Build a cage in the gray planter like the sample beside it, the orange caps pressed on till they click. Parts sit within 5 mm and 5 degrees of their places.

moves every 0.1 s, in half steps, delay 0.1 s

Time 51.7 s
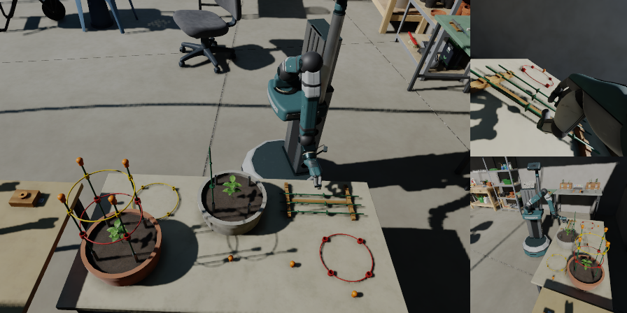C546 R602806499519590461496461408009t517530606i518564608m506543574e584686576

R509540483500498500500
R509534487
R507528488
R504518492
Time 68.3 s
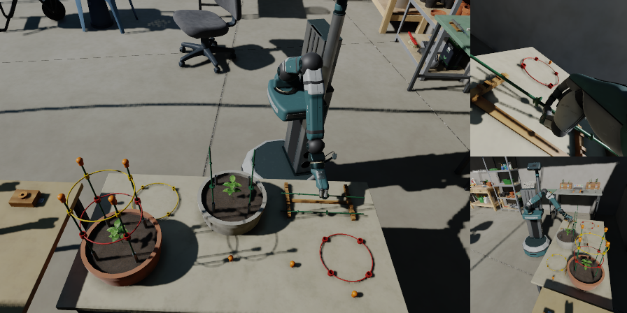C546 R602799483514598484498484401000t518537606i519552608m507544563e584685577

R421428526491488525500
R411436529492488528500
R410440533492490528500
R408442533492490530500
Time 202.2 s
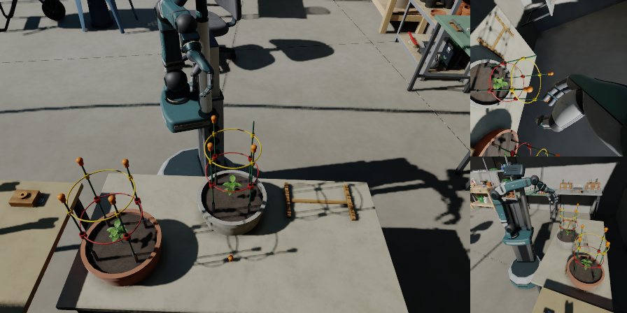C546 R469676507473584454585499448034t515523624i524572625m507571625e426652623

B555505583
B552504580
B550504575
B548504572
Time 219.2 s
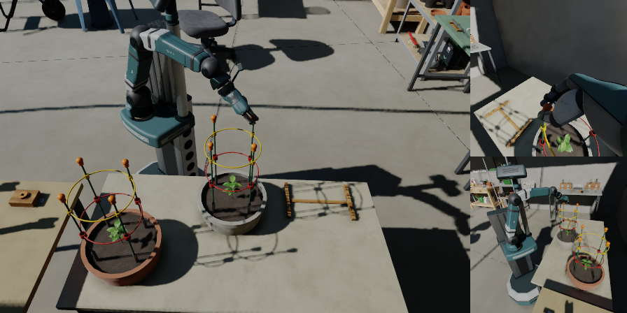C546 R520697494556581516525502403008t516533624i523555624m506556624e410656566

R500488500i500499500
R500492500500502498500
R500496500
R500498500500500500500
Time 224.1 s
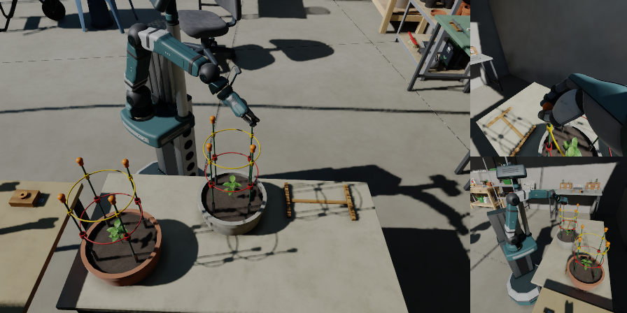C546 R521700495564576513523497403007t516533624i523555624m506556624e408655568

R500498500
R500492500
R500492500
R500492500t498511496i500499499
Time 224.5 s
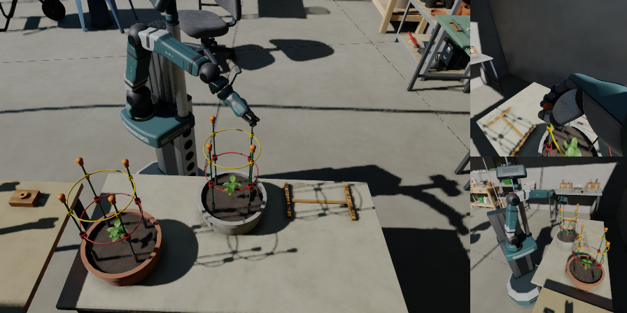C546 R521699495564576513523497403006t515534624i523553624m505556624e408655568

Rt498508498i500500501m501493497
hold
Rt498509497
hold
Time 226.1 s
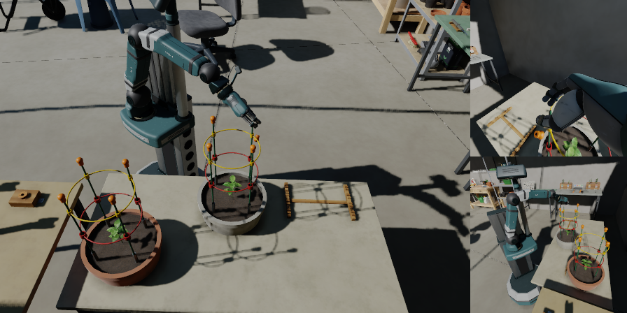C546 R521699495564576513523497403031t515523624i523569625m507569625e408655568

Rt500501500
R496498500500498506500
R494496498499496510500
R492494496499494514500
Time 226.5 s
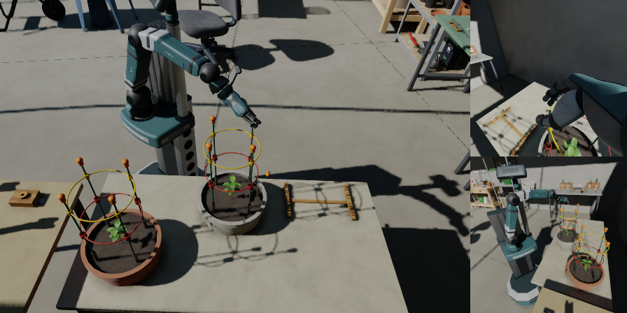C546 R521699495563577513523498403030t515524625i523569625m507570625e408655568

R492496496499492514500
R494496498499492514500
R494496498499494512500
R494496498498496508500
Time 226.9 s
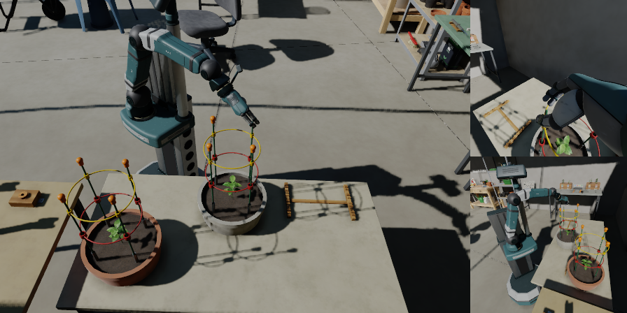C546 R519699495554583515528499404030t515525625i523569625m507570625e409656567

hold
hold
Rt500505500i500496500m500495500
hold
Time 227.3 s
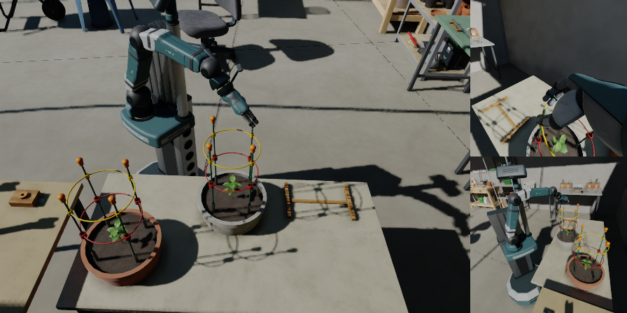C546 R518698494551585516530500405030t515525625i523569625m507570625e410656566

Rt500505500m500495500
Rt500505500i500496500m500495500
Rt500504500i500496500m500495500
Rt500505500m500495500
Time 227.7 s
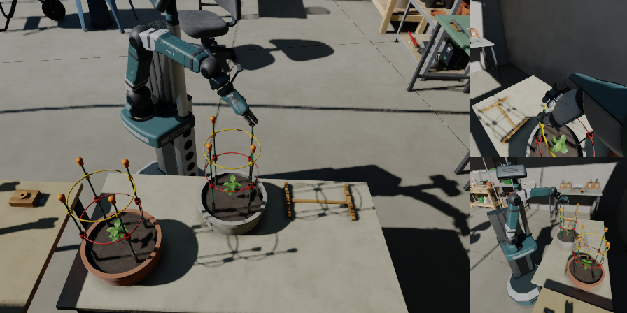C546 R518698494551585516530500405020t515530625i523565625m507564625e410656567

Rt500505500i500496500m500494500
Rt500505500i500496500m500494500
Rt500505500m500494500
Rt500505500i500496500m500494500
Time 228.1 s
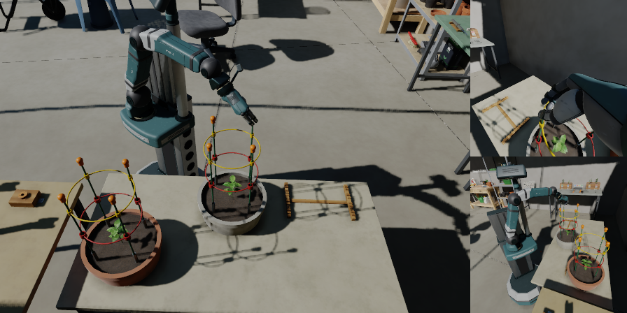C546 R518698494551585516530500405008t515536625i523560625m507557626e410656567

Rt500505500i500496501m500495500
Rt500505500i500496501
Ri500495500
Rt500503499i500498499m499498499
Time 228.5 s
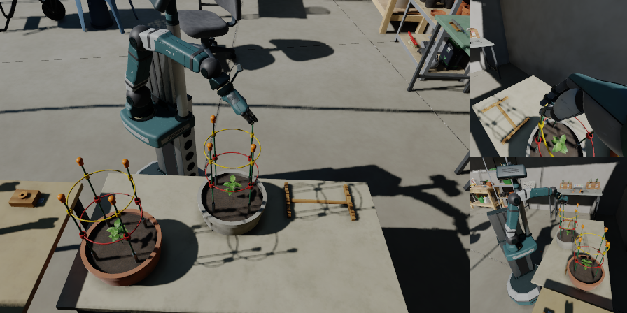C546 R518698494551585516530500405000t516540625i524556626m507552626e410656567

Rt500506497i500497498m499495497
Rt500506497
hold
Rt500505498
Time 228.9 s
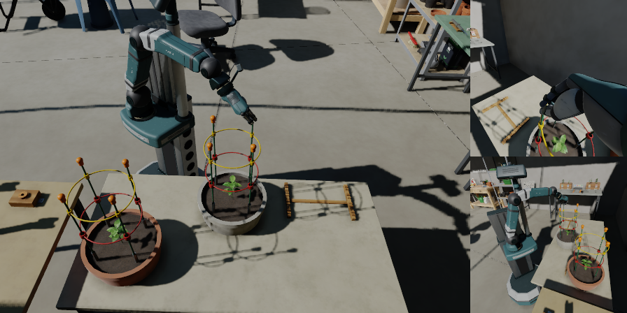C546 R518698494551585516530500405000t516543624i524553625m506551625e410656567

Rt500504499m500497499
Rt499497500i500505501m500504500
Rt499486501i502513501m500511500
Rt499481501i500513501m500515500
Rt499481500i500514500m500516500
Rt500489500m500512500
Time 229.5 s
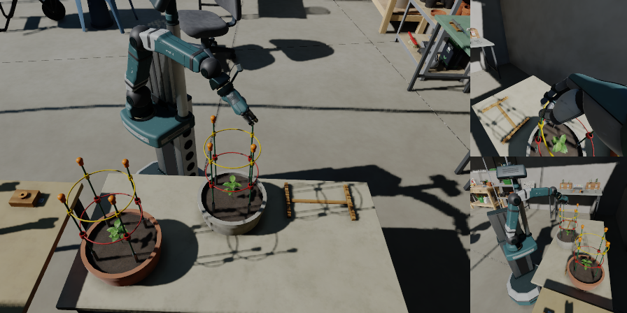C546 R518698494551585516530500405013t515533624i525563626m506560625e410656567

hold
hold
hold
hold
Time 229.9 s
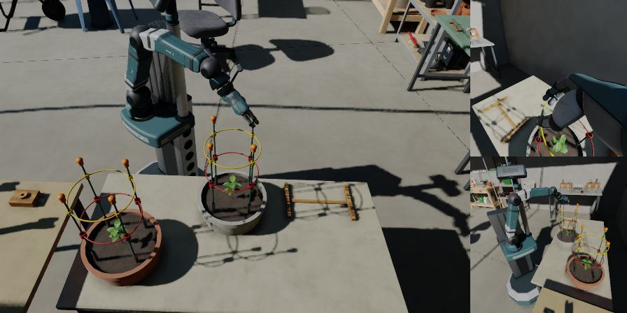C546 R518698494551585516530500405034t515522624i524571625m506571625e410656567

R500492500
R500470500
R498448502
R491440513502500502500
R480446529504498506500
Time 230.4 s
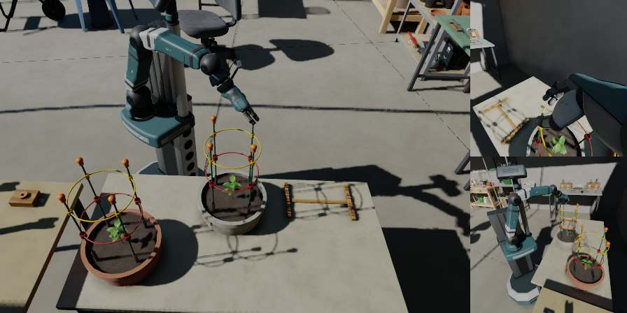C546 R518693494551585516530500405035t515522624i524571625m506571625e410656566

R463462554511498513500
R452480573517496521500
R448492581521496525500
R450500581524496529500
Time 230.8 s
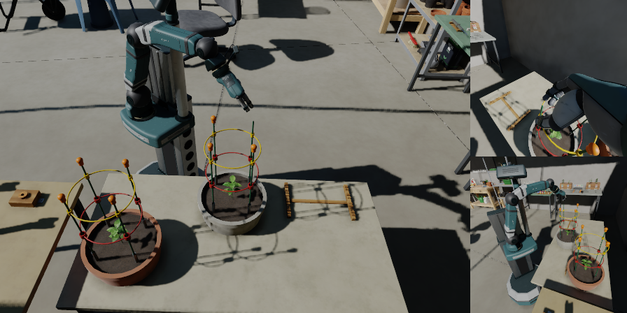C546 R511685504544587523531509405035t515522624i524571625m506571625e406654570

R450504581524496531500
R452506581522494529500
R454504575519494527500
R461502562515494523500
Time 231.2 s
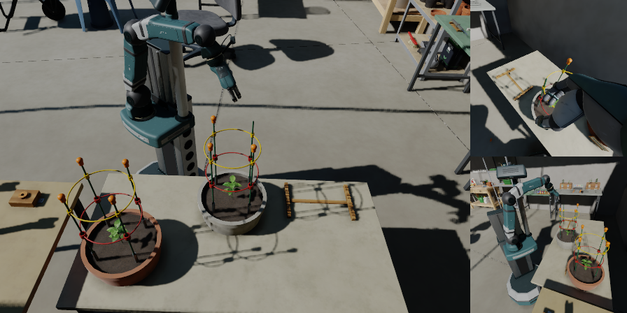C546 R500685521526589537530529409035t515522624i524571625m506571625e402653574

R480500537509496516500
R493500516
R500500504502500502500
hold
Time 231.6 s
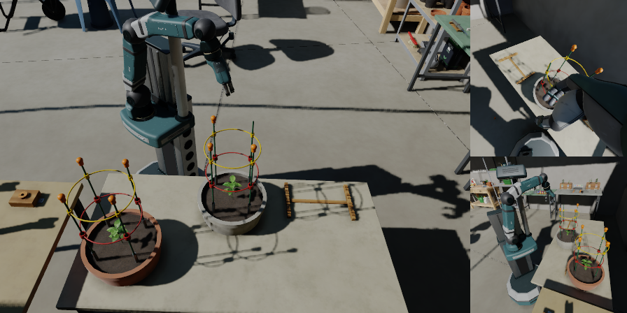C546 R495685529515588544528539412035t515522624i524571625m506571625e402653575

hold
hold
B499500500
B495500499
B490500498
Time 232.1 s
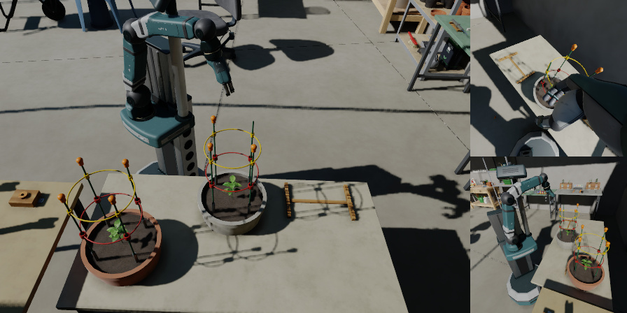C546 R495685530515588544528539412035t515522624i524571625m506571625e402653575

B485500497
B481500497
B476500496
B472500495
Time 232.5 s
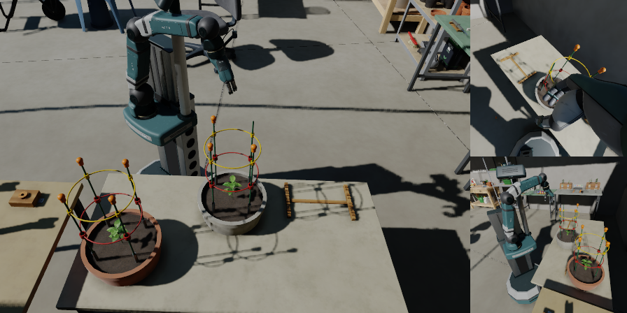C546 R498686533516588544527539412035t515522624i524571625m506571625e405653579

B467500494
B463500494
B458500493
B454500492
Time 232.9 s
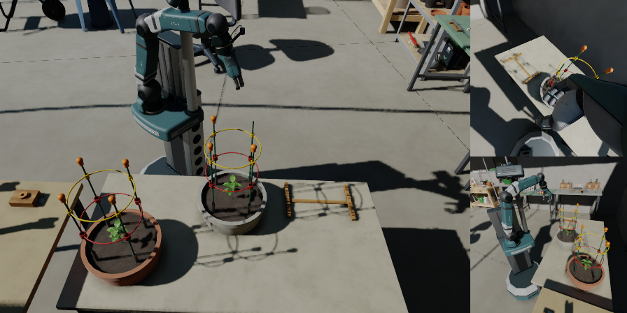C546 R506686541516588544526539412035t515522624i524571625m506571625e414653589

B450500491
B447501491
B443501490
B440501491
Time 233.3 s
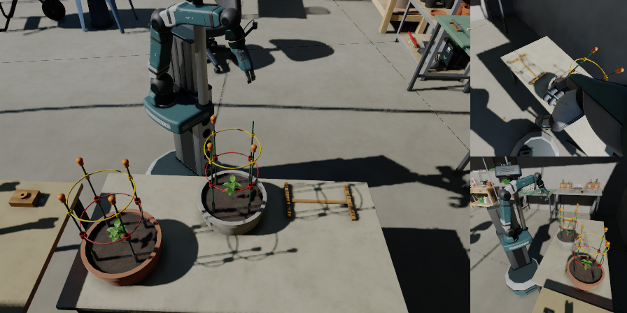C546 R518686553517588544524539411035t515522624i524571625m506571625e427653603

B437500491
B434501490
B431501488
B429501488
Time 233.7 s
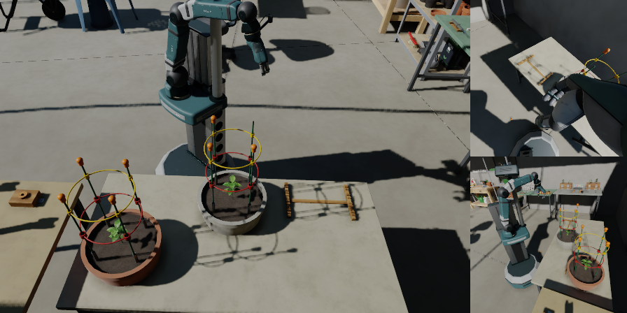C546 R534686569518588543522539411035t515522624i524571625m506571625e445653621

B427501490
B424501488
B423501488
B422501488
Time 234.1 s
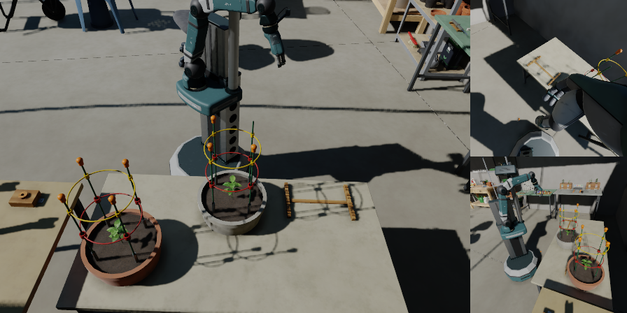C546 R553685586520588542518539410035t515522624i524571625m506571625e466653641

B421501488
B420501488
B420501487
B420501487
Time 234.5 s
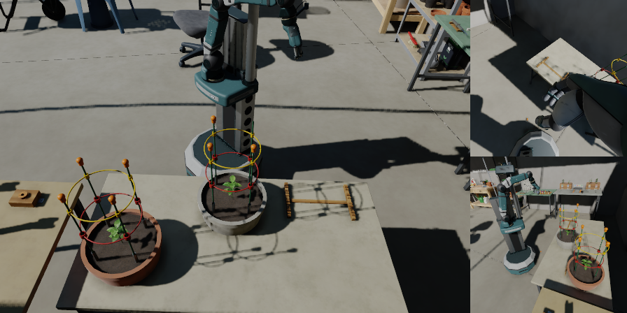C546 R575685604521588542515539409035t515522624i524571625m506571625e489653662

B420501487
B420501487
B421501487
B422501488
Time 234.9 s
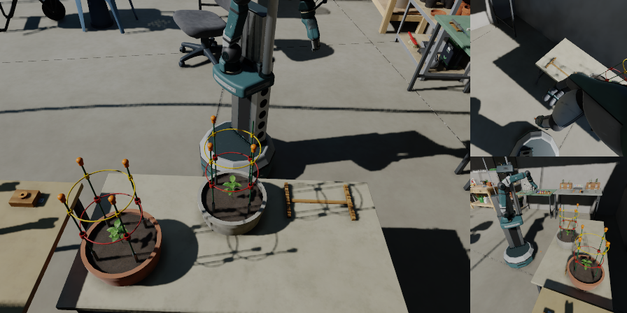C546 R598686622523588541512539409035t515522624i524571625m506571625e514653683

B423501488
B425501488
B427501488
B429501489
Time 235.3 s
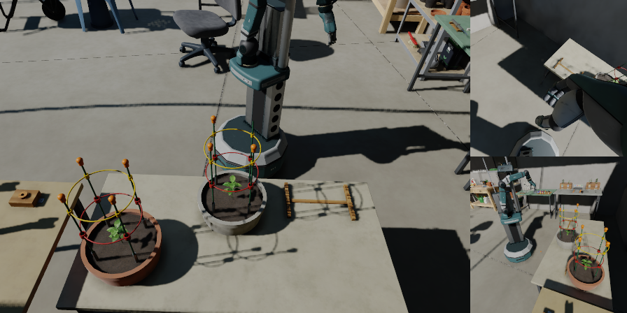C546 R620686638524588540508539408035t515522624i524571625m506571625e539653702

B431501489
B434501490
B437500491
B440500491
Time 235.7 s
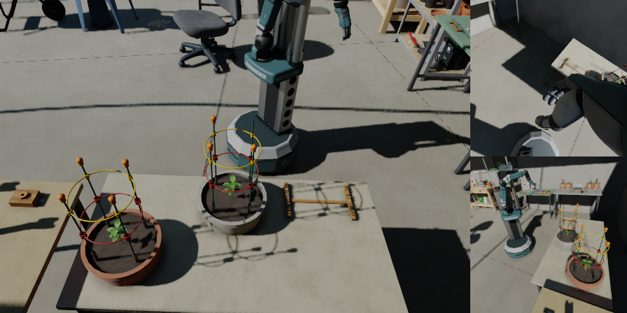C546 R640686651526588539505539408035t515522624i524571625m506571625e561653718

B443500490
B447501490
B450500492
B454500493
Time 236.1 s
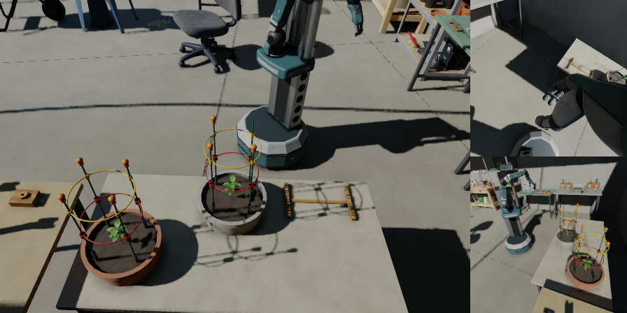C546 R658686662527588538503539408035t515522624i524571625m506571625e581653731

B458500493
B463500492
B467500494
B471500495
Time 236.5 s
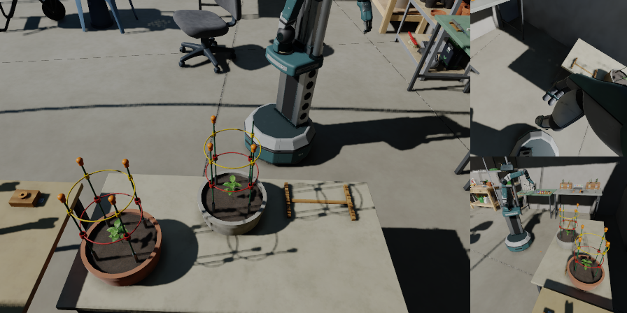C546 R671686670527588538501539408035t515522624i524571625m506571625e595653741

B475500496
B480500497
B485500497
B490500498
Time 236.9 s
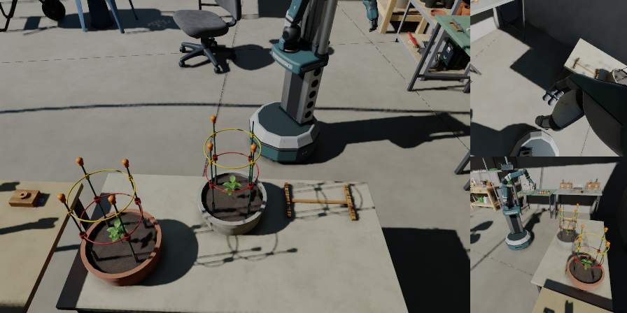C546 R679686675528588538500539408035t515522624i524571625m506571625e604653746

hold
hold
hold
hold
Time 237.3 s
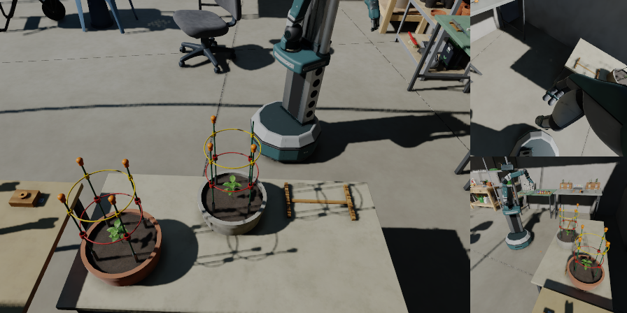C546 R681686676528588538500539408035t515522624i524571625m506571625e606653747

hold
hold
hold
R500502500
R500506500e500506500
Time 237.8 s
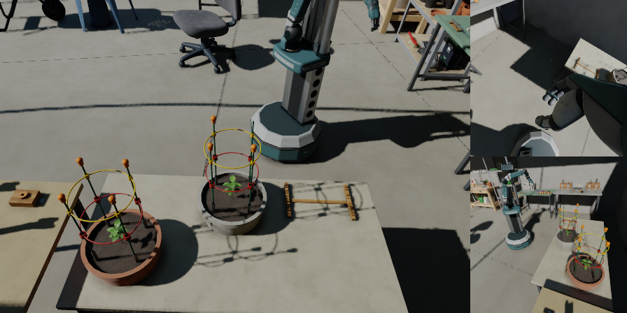C546 R681686676528588538500539408035t515522624i524571625m506571625e606653747

R500512500e500514500
R500520500e500522500
R500528500e500528500
R500534500e500536500
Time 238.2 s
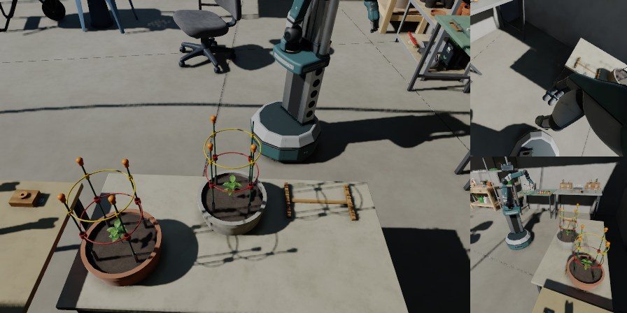C546 R681688676528588538500539408035t515522624i524571625m506571625e606655747

R500540500e500542500
R500544502e500544500
R498552502e498544502
R498554500e498544502
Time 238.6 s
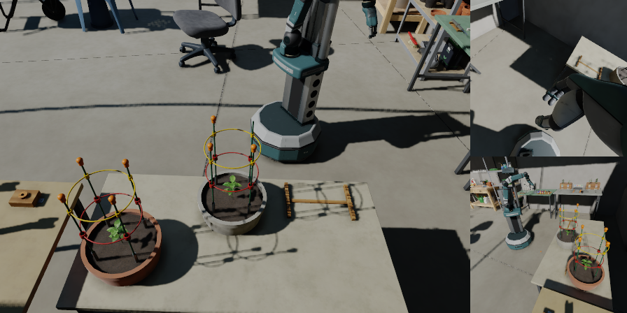C546 R681696676528588538500539408035t515522624i524571625m506571625e606663747

R500550500e498544500
R500544500e500544500
R500542500e500544500
R500542500e500544500
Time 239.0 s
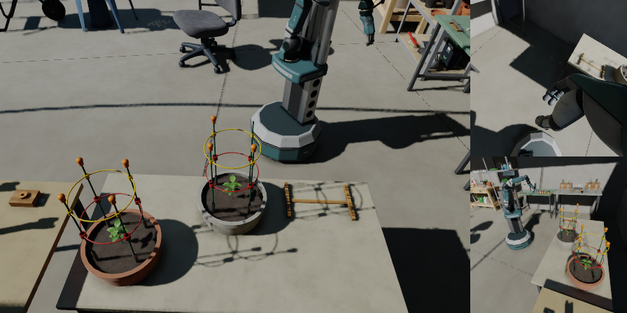C546 R681707676528588538500539408035t515522624i524571625m506571625e606672748

R500544500e500544500
R500544500e500544500
R498542500e500544500
R500544500e500544500
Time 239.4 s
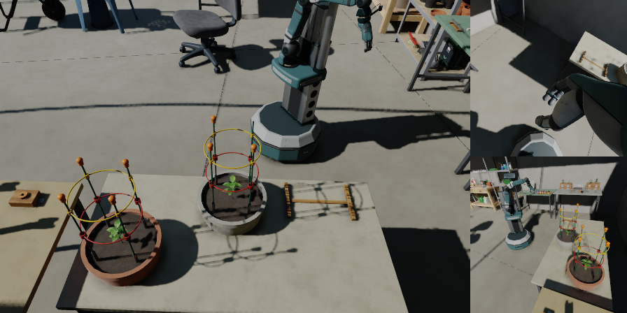C546 R681716676528588538500539408035t515522624i524571625m506571625e606681748

R500542500e500544500
R500546500e500544500
R500544500e500544500
R500542500e500544500
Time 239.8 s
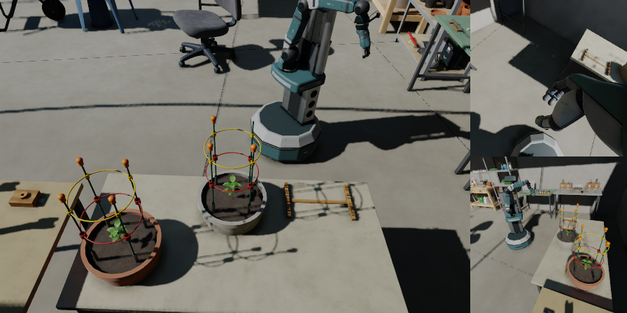C546 R681725676528588538500539408035t515522624i524571625m506571625e606690748

R500540500e500544500
R500546500e500544500
R500546500e500544500
R500542500e500544500
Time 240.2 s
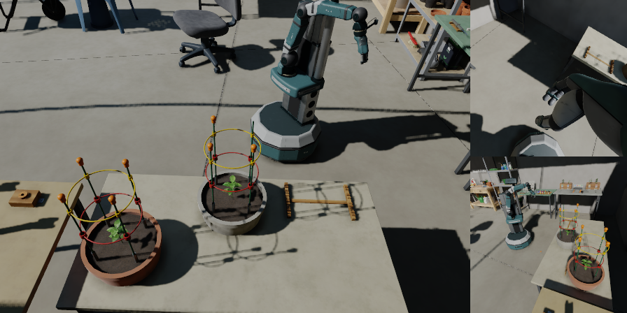C546 R681734676528588538500539408035t515522624i524571625m506571625e606699748

R498540500e500544500
R498546500e500544500
R500546500e500544500
R500542500e500544500
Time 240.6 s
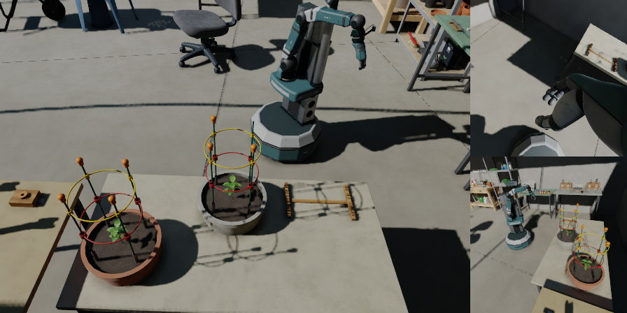C546 R681743676528588538500539408035t515522624i524571625m506571625e606708748

R500542500e500544500
R500542500e500544500
R500542502e500544500
R500542502e500544500
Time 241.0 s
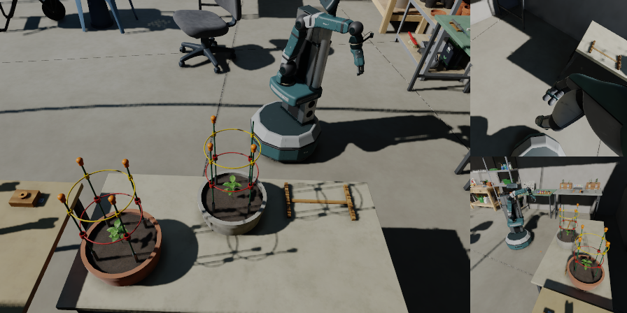C546 R681752676528588538500539408035t515522624i524571625m506571625e606717748

R500544500e500544500
R500544500e500544500
R500544500e500544500
R500544500e500544500
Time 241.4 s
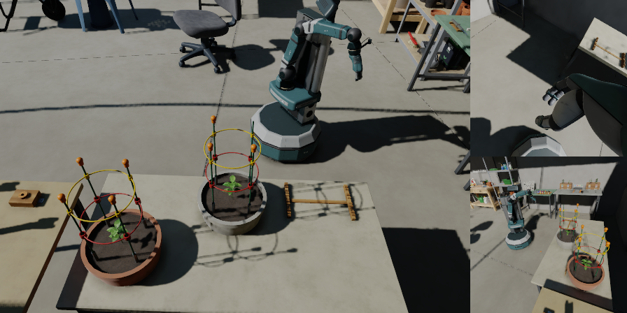C546 R681761676528588538500539408035t515522624i524571625m506571625e606726748

R500546500e500544500
R498544500e500544500
R498542500e500544500
R500540500e500544500
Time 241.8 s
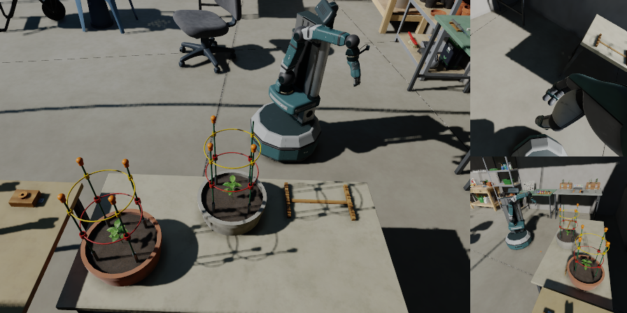C546 R681770676528588538500539408035t515522624i524571625m506571625e606735748

R500542500e500544500
R500544500e500544500
R500542500e500544500
R500534500e502544498
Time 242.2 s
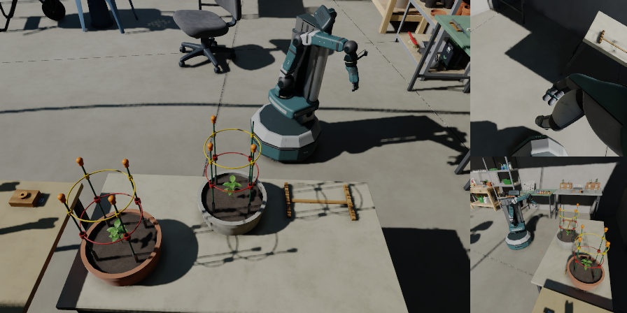C546 R681779676528588538500539408035t515522624i524571625m506571625e606744748

R500526500e502540498
R500520500e502528498
R500514500e500516500
R500508500
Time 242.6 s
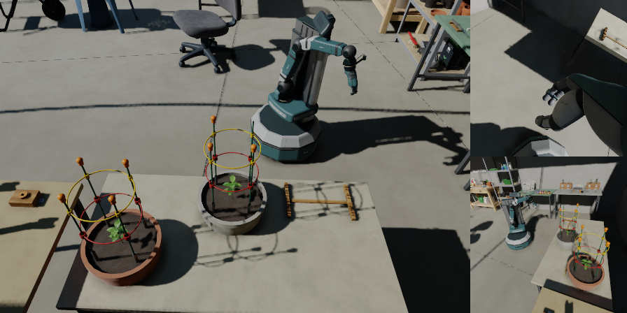C546 R681785676528588538500539408035t515522624i524571625m506571625e606752747

hold
hold
hold
R477530487498504498500
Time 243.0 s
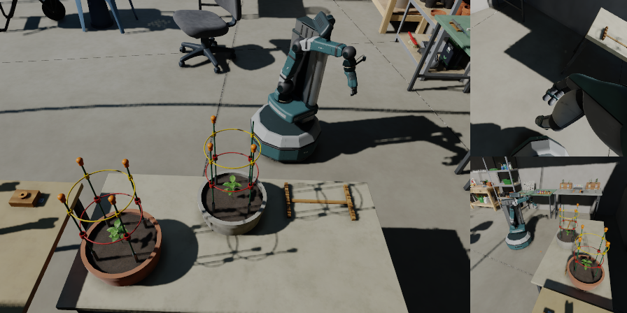C546 R681785676528588538500539408035t515522624i524571625m506571625e606753747

R454560470496510498500
R438580461494514498500
R434586457494514498500
R432588456494514498500
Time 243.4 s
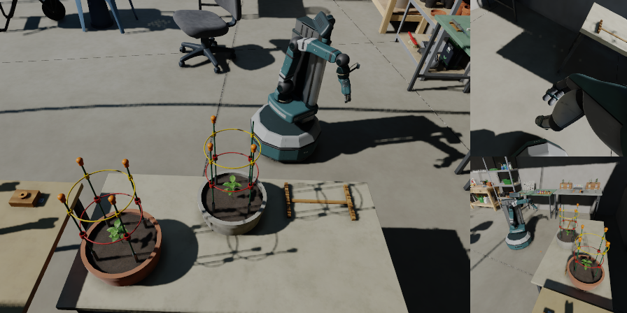C546 R672798670532589533494537407035t515522624i524571625m506571625e602752750

R432588456494514498500
R430586456492516498500
R428586458492516498500
R428588458492514498500
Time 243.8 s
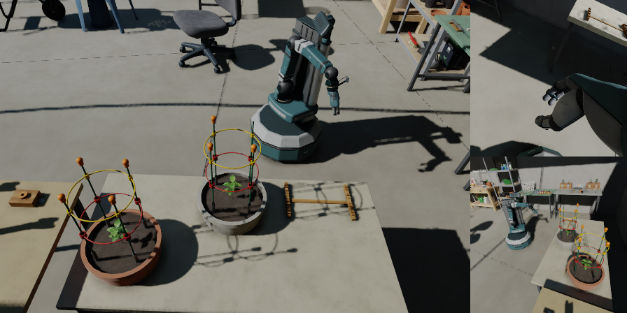C546 R659815661536590526485533407035t515522624i524571625m506571625e599752753

R428588460492514500500
R426588460492514500500
R426588462492514500500
R426588462492514500500
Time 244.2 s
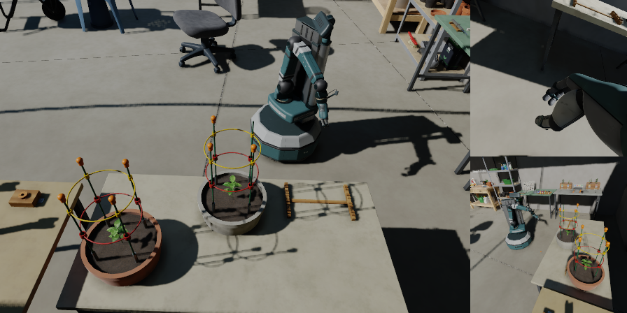C546 R646834653539591517476528407035t515522624i524571625m506572625e598752751

R426588464492516500500
R424588466492516500500
R422588468492514500500
R422588470492514502500
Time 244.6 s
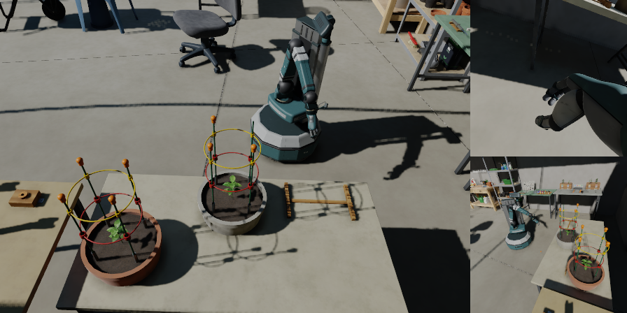C546 R631851646540591508466523409035t515522624i524571625m506572625e599753744

R422588472492514502500
R423588474492514502500
R423588476492514502500
R421588478492514502500
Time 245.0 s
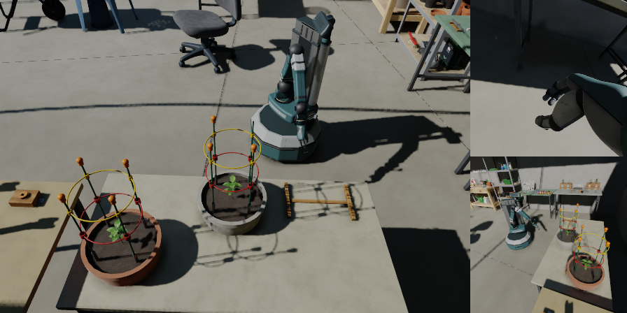C546 R617870641540592500457519412035t515522624i524571625m506572625e598756733

R421588480492514502500
R419588482494514502500
R419588484494514502500
R417588486492514504500
